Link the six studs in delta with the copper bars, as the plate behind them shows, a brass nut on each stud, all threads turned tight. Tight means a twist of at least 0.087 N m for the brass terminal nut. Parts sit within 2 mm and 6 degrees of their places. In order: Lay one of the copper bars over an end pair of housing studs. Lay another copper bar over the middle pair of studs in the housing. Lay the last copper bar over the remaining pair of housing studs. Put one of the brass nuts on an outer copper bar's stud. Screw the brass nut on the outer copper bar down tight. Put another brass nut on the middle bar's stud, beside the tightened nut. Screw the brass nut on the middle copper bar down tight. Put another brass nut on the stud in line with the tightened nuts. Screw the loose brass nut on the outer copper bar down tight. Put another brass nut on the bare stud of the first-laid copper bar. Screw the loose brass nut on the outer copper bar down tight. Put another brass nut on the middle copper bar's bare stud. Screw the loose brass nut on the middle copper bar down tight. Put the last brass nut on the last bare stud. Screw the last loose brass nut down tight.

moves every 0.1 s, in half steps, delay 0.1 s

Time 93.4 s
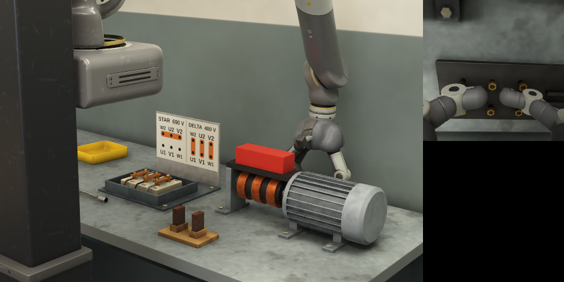C515 R564631641497600502423496563013t500481658i530623659m500517660r470625657e534486585

R501510499
R501506499
hold
hold
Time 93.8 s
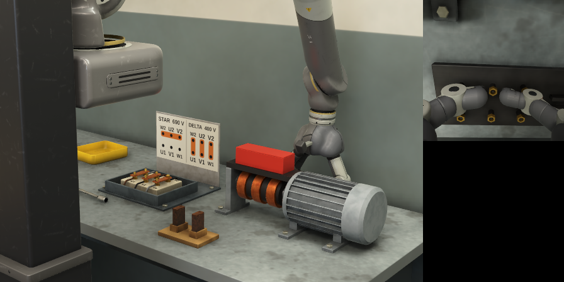C515 R565634641497600502423496563013t500481658i530623659m500517660r470625657e535489586

Rt500504500i500502498m500495500
Rt500505500
Rm500495500
Rt500504500m500495499
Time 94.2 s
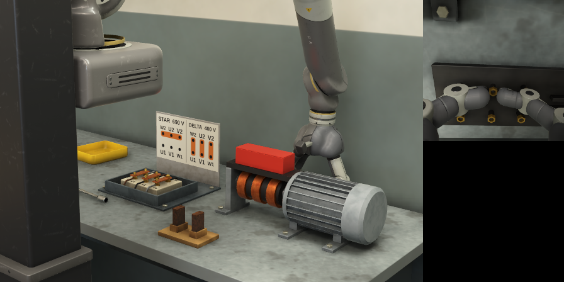C515 R565634641497600502423496563006t500484658i530622660m500513660r470625657e535489586

Rt500503500m500495500
Rt500499500m500499500
Rt500500499i500502498m500497498r500498502
Rt500502498i500498502m500495496r500493506
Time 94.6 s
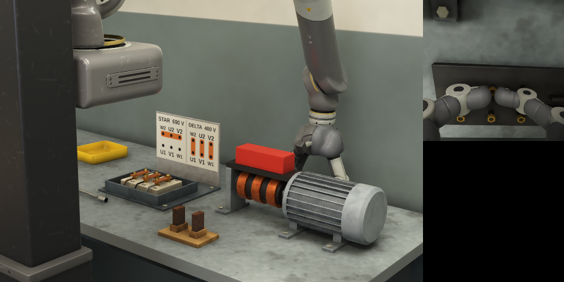C515 R564634641497600502423496563003t500485658i530621660m500511661r470625657e535488586

Ri500495504r500493506
R500494500t500504498i500494505r500492506
R500488500i500494505m500495498r500492506
R500484500i500495504r500492506
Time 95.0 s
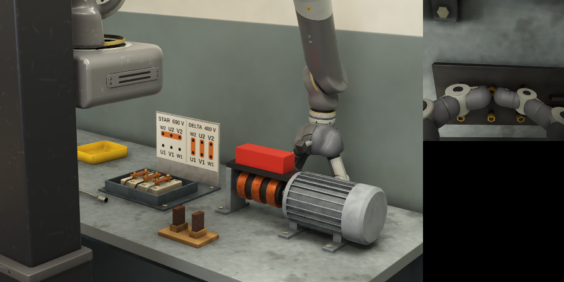C515 R564633641497600502423496563003t500485658i530616665m500511660r470616664e535488585

R500482500r500492505
R500480500t500503498r500492505
R500480500r500493504
R500486500i500499501r500493504
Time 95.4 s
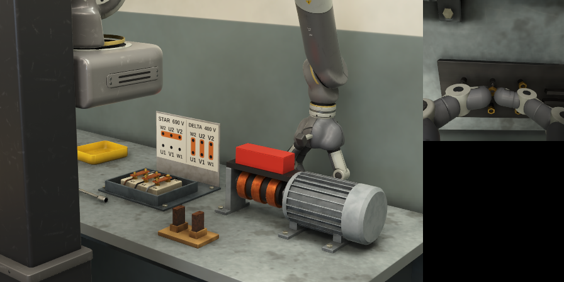C515 R564629641497600502423496563003t500485658i530612668m500511661r470606670e534485585

hold
hold
hold
R494472500
R487442499500498500500
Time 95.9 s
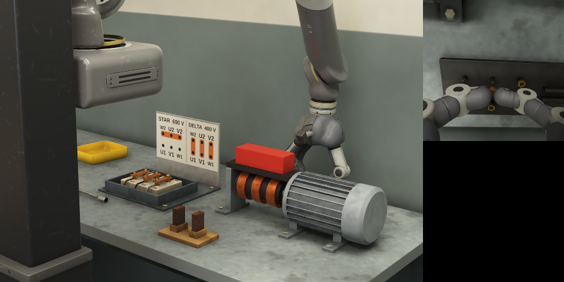C515 R565628641497600502423496563003t500485658i530611668m500511661r470601674e534484584

R473420497500494500500
R456414495499488501500
R437420495499476501500
R423432496500462500500
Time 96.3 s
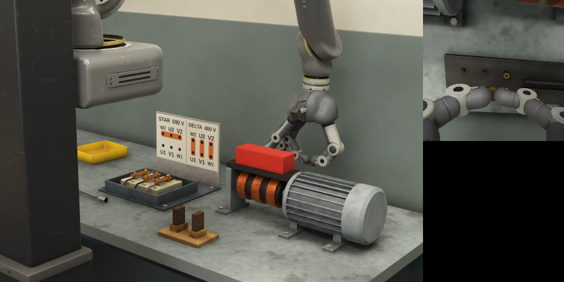C515 R559612641497600502420496559003t500485658i530611668m500511661r470601674e530469581

R415448499500450500500
R411462500497442500500
R415476502497438500500
R419484503499438501500
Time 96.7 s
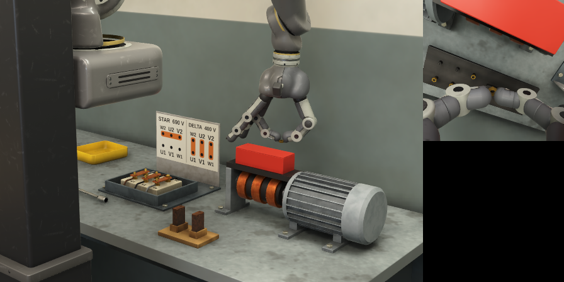C515 R540600640497600501404497526003t500485658i530611668m500511661r470601674e522455579

R421492504499438501500
R424496507499440501500
R425502508499440501500
R425506508500438500500
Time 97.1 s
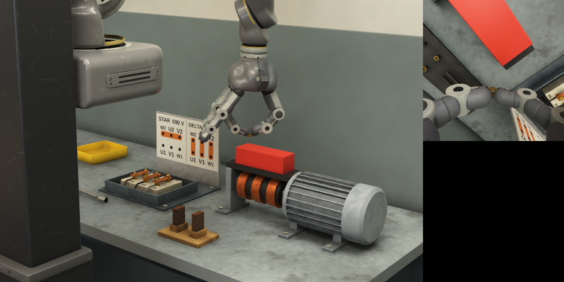C515 R523598642497600499402497478003t500485658i530611668m500511661r470601674e518451581

R426512511500440500500
R423514514499440501500
R419520516499438501500
R415526517501440501500
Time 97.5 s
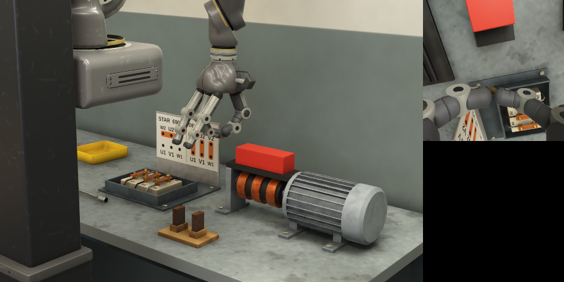C515 R506600644498600497424497436003t500485658i530611668m500511661r470601674e515452587

R411534522501446501500
R409538526500452500500
R411546533500464500500
R418550537500478500500e465548566
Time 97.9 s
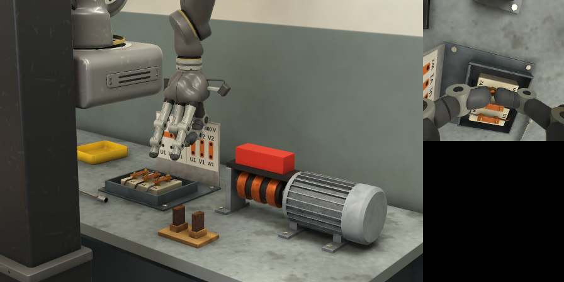C515 R486607650499600497458497409003t500485658i530611668m500511661r470601674e509457599

R431554540500490500500e469556561
R445552540
R466546532
R486538522503500500500
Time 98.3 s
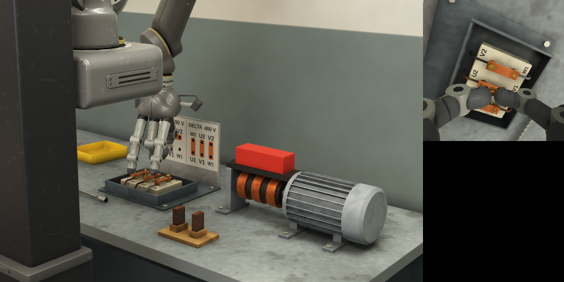C515 R471619659499600496468496405003t500485658i530611668m500511661r470601674e502469613

R496522510
hold
R500498500
hold
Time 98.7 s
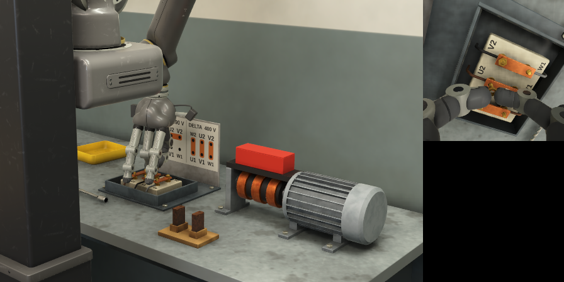C515 R469624662499600497468497405003t500485658i530611668m500511661r470601674e500474617

hold
R500506500
R500510500
R501510501
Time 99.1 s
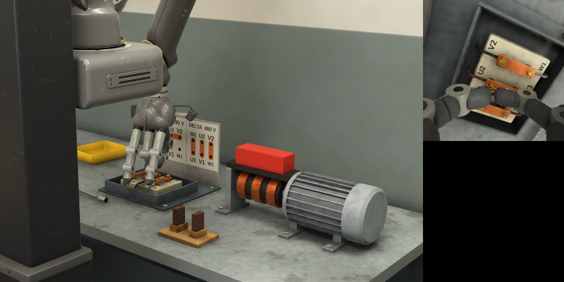C515 R469625662499600497468497405003t500485658i530611668m500511661r470601674e500474617

R501506501
R500504500
R500504500
hold
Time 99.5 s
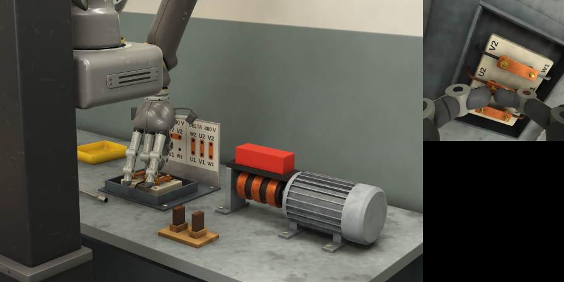C515 R469627662499600497468497405003t500485658i530611668m500511660r470601674e500476618

hold
hold
R500500500500544500500t500505497m500492495r500499500
R500500500500586500500t500506497i500499501m500491495r500497501
R500500500500598500500i500498501r500496502e467480510
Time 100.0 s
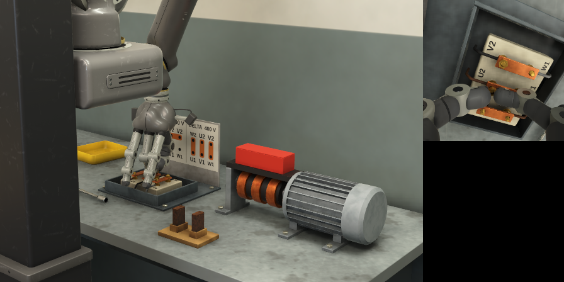C515 R469627662499600497455497411003t500485658i530611668m500510660r470600674e500475618

R500500500500600500500r500496502
R500500500500602500500i500499501
R500500500500604500500
R500500500500604500500
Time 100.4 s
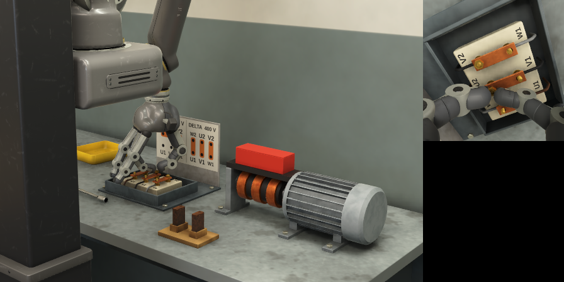C515 R469627662497600499405497468003t500485658i530605672m500511660r470596676e493471620

R500500500500604500500
R501500499500604500500
R501500499500604500500
R501500499500604500500
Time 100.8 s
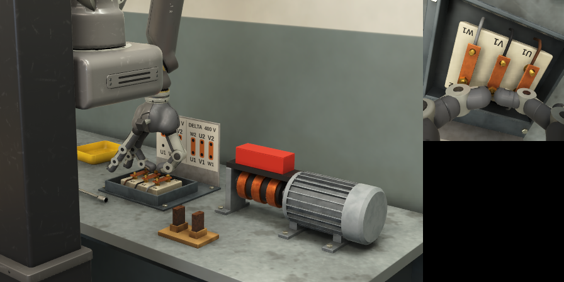C515 R469627663498600502412497547002t500485658i530608670m500511661r470596676e484468623

R501500499500602500500t500505497m500492495
R501500499500578500500t500502499m500496498
R499500499500544500500t500499500m500501500
R499500499500518500500t500498500m500502500
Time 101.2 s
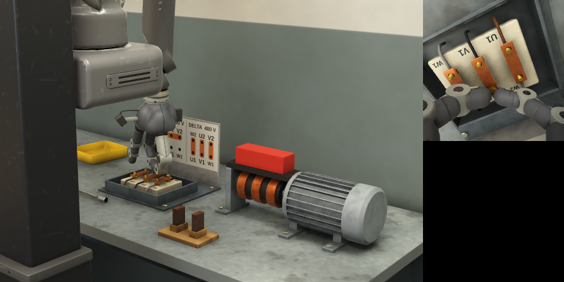C515 R469627663499600503466497594003t500485658i530608670m500511661r470595676e475466625

R500500500500504500500t500496500m500503500
Rt500498500i500501499m500503500r500502499
R500500500i500508494r500515492
R500500500500496500500i500510493r500517491
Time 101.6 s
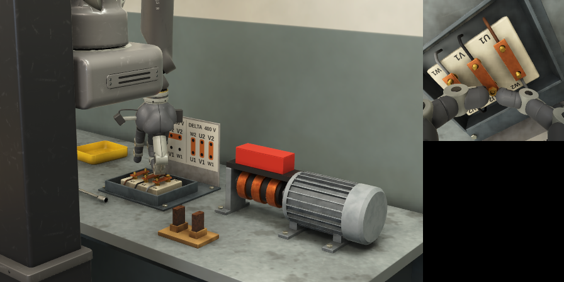C515 R469627663499600503474497597008t500482658i530608670m500513661r470596676e473466625

R499500499500462500500i500511491r500516490
R499500499500416500500t500501500i500509492r500515489
R501500499500392500500i500507494r500512491
R503500500500390500500i500505496r500508493
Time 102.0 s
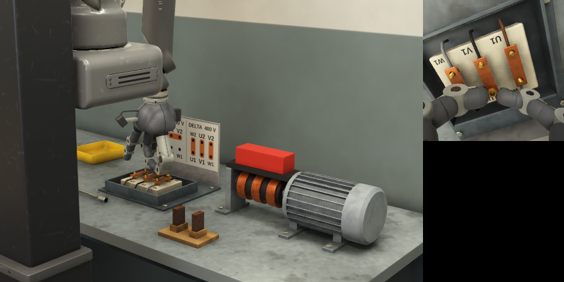C515 R468627662499600503445497583009t500483658i530620661m500514661r470616664e477466624

R500500500500392500500m500500499
R500498500500394500500r500502498
R500500500500396500500
R501500499500398500500
